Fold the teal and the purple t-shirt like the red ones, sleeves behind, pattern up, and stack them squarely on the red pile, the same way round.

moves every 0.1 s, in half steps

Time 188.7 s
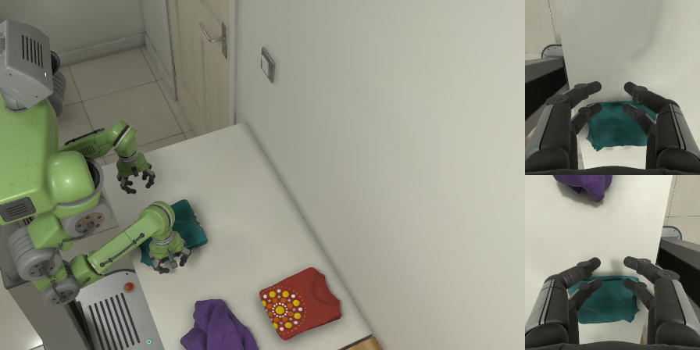C553 R452886461508600504410508457033t518476646i518524646m482524646r482475647e384846421 L417887533508600504590491543032t519524647i518476647m482476647r482524647e340849523

R510500516 L518500499t500501500
R515502520499500502500 L526500501499500502500
R520502529 L534502503498500504500
R525502536498500504500 L543502502
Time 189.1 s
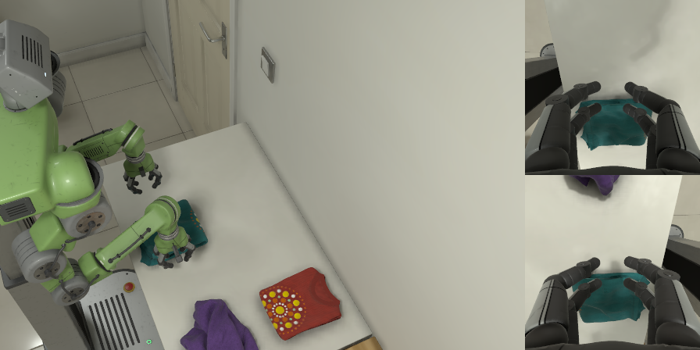C553 R455887466507600503410507457034t518475646i518525647m482525646r482475647e390848423 L423887533506600503590493543033t519525647i518475647m482475647r482525647e346850524

R527504541498500504500 L550504501498500504500
R527506546498500504500 L554506498498500504500
R528508548499500506500 L554506497496500505500
R527508546499500506500 L553508496496500505500
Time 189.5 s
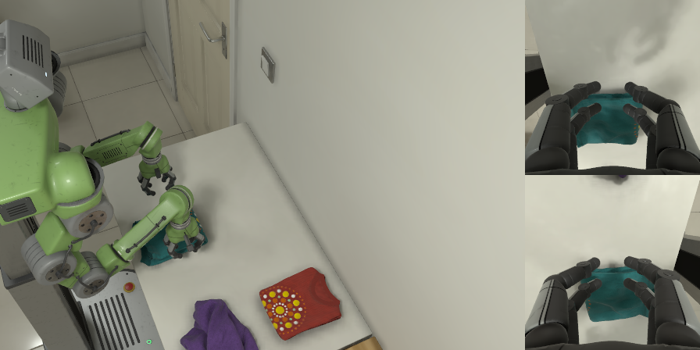C553 R461888476502600501410503456034t518475646i518525647m482525646r482475647e401849429 L435888533502600501590497543033t519525647i518475647m482475647r482525647e359851525

R526510545498500504500 L550510497498500504500e553496505
R523512546498500504500 L547512493498500504500
R522512543497500505500 L544512491497500505500
R520514542497500505500 L542514491497500505500
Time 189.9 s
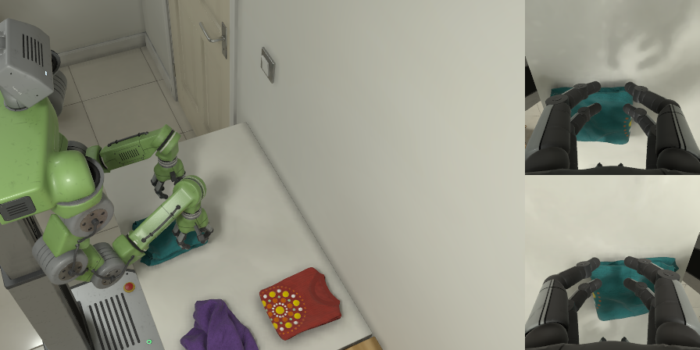C553 R466891485499600499410498456034t518475646i518525647m482525646r482475647e410850437 L445891531498600500590502543033t519525647i518475647m482475647r482525647e371851526

R519514544497500505500 L543514489497500503500
R518518546499500506500 L543518487496500505500
R518522548499500506500 L543524483497500507500
R516528547497500507500 L542528480497500507500
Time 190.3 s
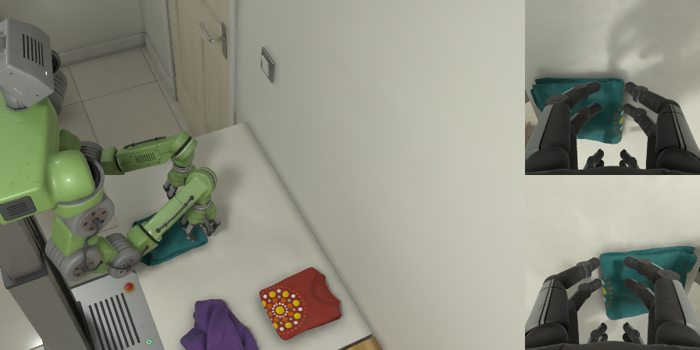C553 R471896495493600497410493457034t518475646i518525647m482525646r482475647e419850445 L454896528493600497590508543033t519525647i518475647m482475647r482525647e382851527

R512534541497500505500 L534534483496500505500
R507538528498500504500 L523536489497500503500
R501538512 L508538493
R497536503 L498536495
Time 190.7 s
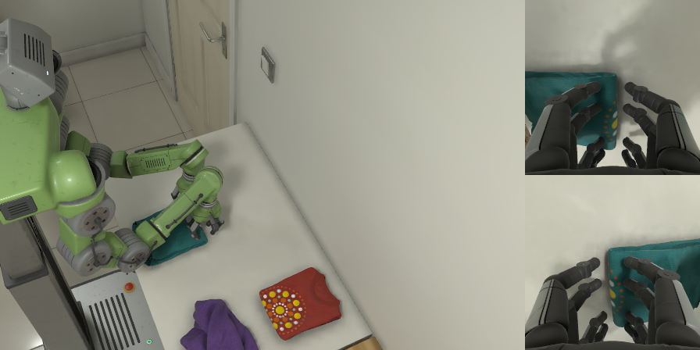C553 R472904500490599495411489457034t518475646i518525647m482525646r482475647e424852450 L459904526490599496590511543033t519525647i518475647m482475647r482525647e388852526

R495532497 L495532497
R495526497 L495526497
R496518498 L496518498
R498512499 L498512499
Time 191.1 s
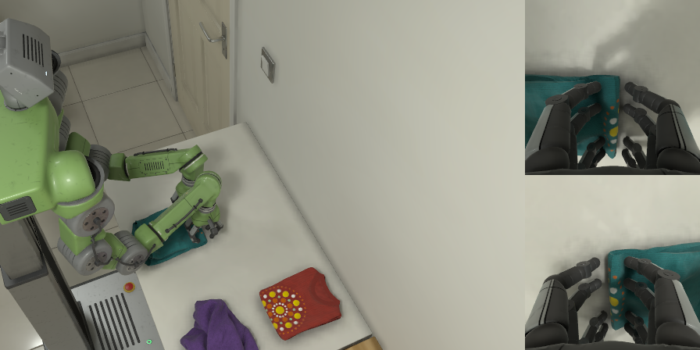C553 R472909500491599495411490457033t518475646i518524646m482524646r482475647e423854449 L458909526491599496590510543033t519525647i518476646m482475647r482525647e387854526

Li500499500
hold
Ri500501501m500501501
Li500498501
Rt500502500i500499501m500499501r500503500 Lt500497500i500501501m500502500r500497500
R497504497499500502500t500504500i500496500m500496500r500505500 L494504499499500502500t500494500i500503501m500505500r500495500
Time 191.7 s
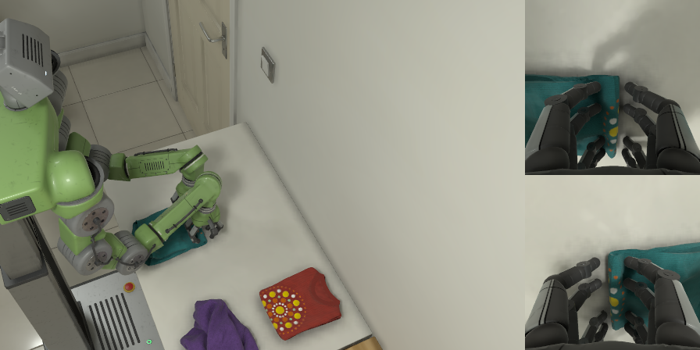C553 R472909500491599495411490457033t518476646i518524646m482524646r482475647e423854449 L458909526491599495590510543032t519524647i518476646m482475646r482525647e388854526

R495504496498500504500i500495500 Li500504501r500495500
R495504497498500504500t500504500i500495500m500496500r500505500 L494506499498500504500t500494500i500504500m500504500r500495500
R495502497498500504500t500504500i500496500m500496500r500505500 L494506499497500505500t500495500i500504500m500505500r500495500
R495502496497500505500t500504500i500496500m500496500r500505500 L494504499497500505500t500494500i500504500r500495500
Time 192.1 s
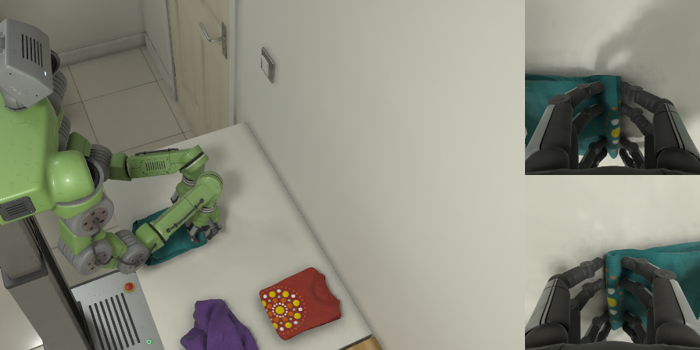C553 R471909500488599494411486457023t518481646i518520646m482520646r482481647e424854450 L457909525488599494589514543021t519517647i518480646m482480646r482519647e389854527

R495504496497502505500t500504500i500496500r500505500 L493504497497500505500t500494500m500504500r500495500
R495502497497500505500t500504501i500496501m500496501r500505500 L492504498497500505500t500494500i500504501m500505500r500495500
R493502497497500505500t500504501r500505500 L492504498497498505500t500494500r500495500
R492504494497500505500t500505500i500496500m500496500r500505500 L492504498497498505500t500494499i500504500m500505500r500495500
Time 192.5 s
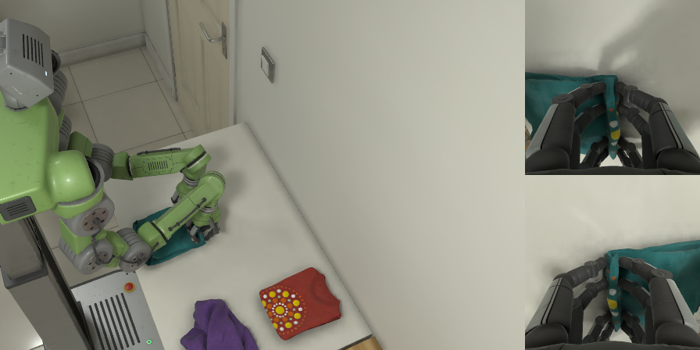C553 R470909500483598492411482457015t518485647i518516647m482517647r482487647e425853451 L456909525484598492589518543011t519511647i518484646m482483647r482514647e390853527

R494504495497500505500t500506500i500495500m500495500r500505500 L493504497497500505500t500493499i500504500m500505500r500494500
R494504495496500505500t500506500i500495500m500495500r500506500 L491504496497500505500t500493499i500505500m500505500r500494499
R492504494496500505500t500506499i500495500m500495500r500506499 L490504498497500505500m500506500r500493499
Rt500508499i500494500m500494500r500507500 L490506498t500499499i500506500m500507499r500492499
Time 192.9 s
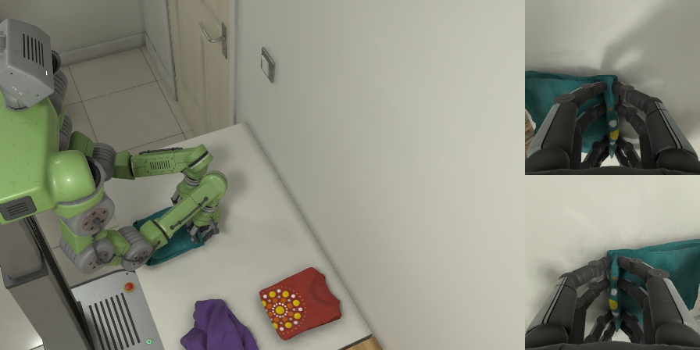C553 R469909499480597490412478458008t518490648i518514647m482514647r482489648e426852452 L456909524480597490588522543006t519507648i518485647m482485648r482511648e391853527

R494504495498500504500t500503499i500493499m500493499r500503499 L492506498498500504500t500497499i500502499m500503499r500497499
R494504495t500509496i500489495m500489495r500512495 L492506498t500485493i500518492m500519491r500481490
Rt500521489i500472485m500472485r500529484 Lt500474486i500532482m500533481r500466479
Rt500530482i500460474m500460474r500541472 Lt500469479i500541472m500542471r500458469
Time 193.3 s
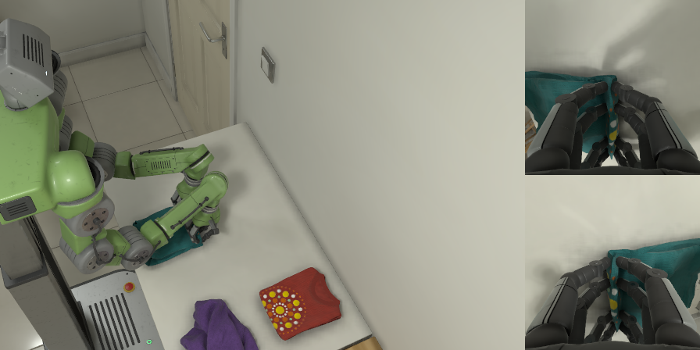C553 R468909499478597490413476458004t518491647i518511647m482512647r482491647e426852452 L455909524479597489587524542002t519505647i518487646m482487647r482508646e392852527

Rt500532480i500458471m500457471r500543469 Li500541473m500541472r500460471
hold
Rt501531480 Lr500462472
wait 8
R497502497 L495502497
R495498496 L495500497
R493494497501500498500 L493494497501500498500
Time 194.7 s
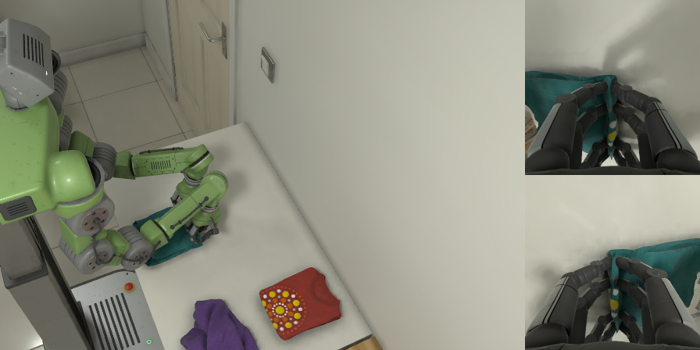C553 R468909499478597490413476458003t518492647i518511647m482512647r482492647e426852452 L455909524479597489587524542001t519504646i518487646m482487646r482507646e392852527

R493488497502500496500 L490488498
R494482495502500496500m500458471 L490482498502500496500
R493474497503500495500 L491476496504502495500
R489470495503500493500 L491470496505500494500
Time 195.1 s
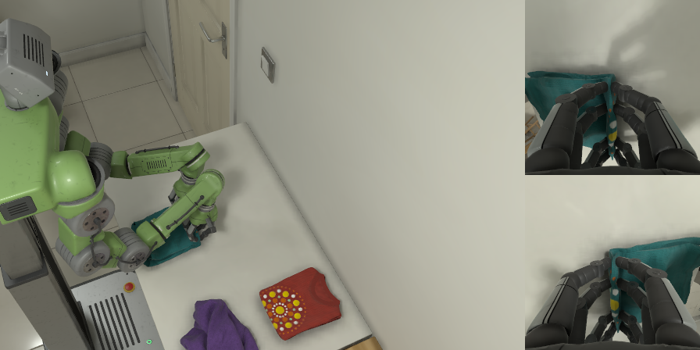C553 R467904498482598492412480457003t518492647i518511647m482512647r482492647e424851450 L454905523482598492588520542001t519504646i518487646m482487646r482507646e389852527

R489464495504500491500 L489464495504500491500
R488460492505500489500 L487460494505500489500
R484456492506500487500 L484456492506500487500
R480454491507500485500e486498487 L482454492507500485500e462486496
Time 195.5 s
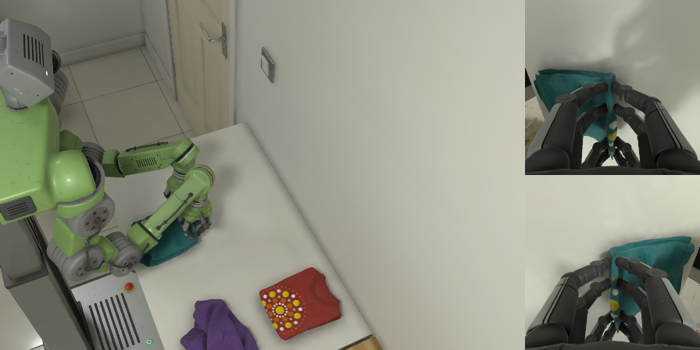C553 R464896497490599496411489457003t518492647i518511647m482512647r482492647e419850446 L451896522490599495589511543001t519504646i518487646m482488646r482507646e383851526

R480452491508500484500 L480452491508500484500
R480452491508500482500 L480452491510500483500
R480454491508500482500 L482452492510500483500
R484454492508502482500 L484452492508500482500
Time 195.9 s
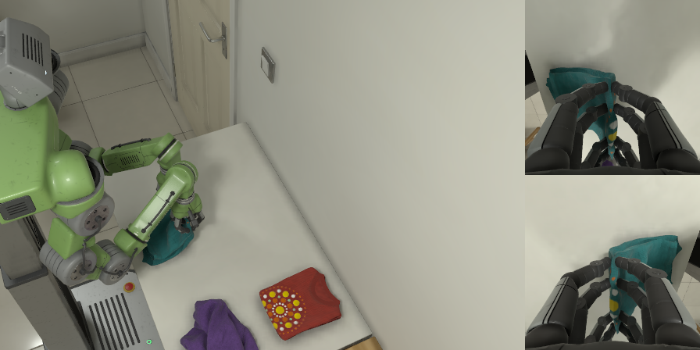C553 R461886495504600502410504456003t518492647i518511646m482512646r482492647e413851440 L448886521504600502590496544001t519504646i518487646m482488646r482507646e374849525

R487452494508500482500 L487454494508500482500m500540473
R492452494508500484500 L491454496508500484500
R495452497508500484500 L496452498508500484500
R502452501508500484500 L502450501509500484500
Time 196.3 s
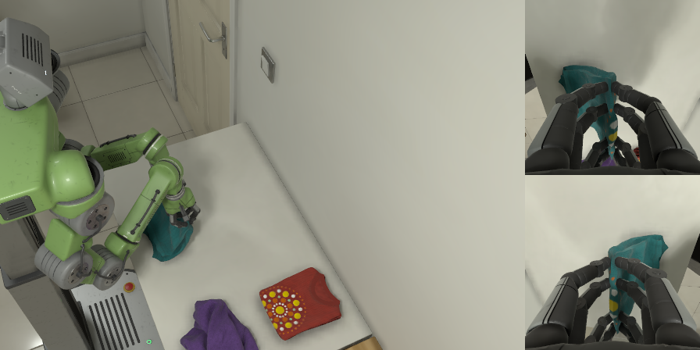C553 R460876495516598508411518457003t518492647i518510646m482511646r482492647e409850435 L447876520516598508588482543001t519504647i518487646m482488646r482507646e369848526

R505450503508500482500m500459472 L505450503510500483500
R509448504508500482500 L509450504508500482500
R511448505508500482500 L511448505508500482500r500461471
R515450507508500482500 L515448507508500482500
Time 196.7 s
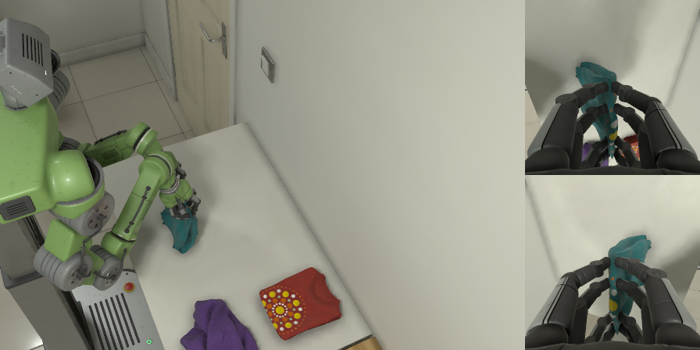C553 R463865496529595514415532459002t518492647i518510646m482511646r482491647e409849434 L450865522529595514585468541001t519504647i518487646m482489645r482508646e368847526

R516450509508500484500 L516450509509500484500i500540474
R517452510507500485500 L520454509509500486500m500539474
R520456509507500485500 L520458509507500485500
R520462509506500487500 L522462510506500487500
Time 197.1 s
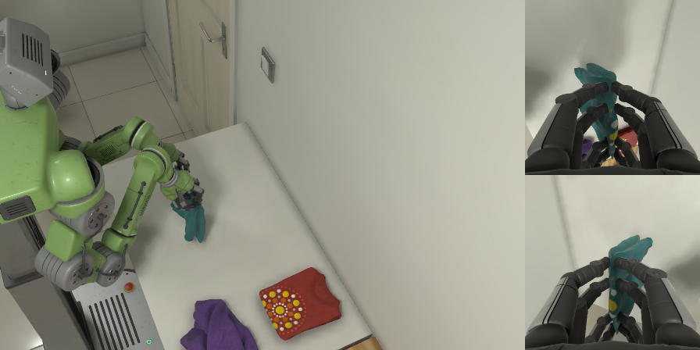C553 R467855498539590519419543460002t518492648i518510646m482511646r482491648e410848436 L454855524539590519581457539001t519504647i518487646m482489645r482508646e370845525

R520466509505502489500i500460473 L521466512505500489500
R522470510504502491500t500532479 L523468513504500491500
R524472511504500491500 L525472512504500491500
R527474513503500493500 L527474513503500493500
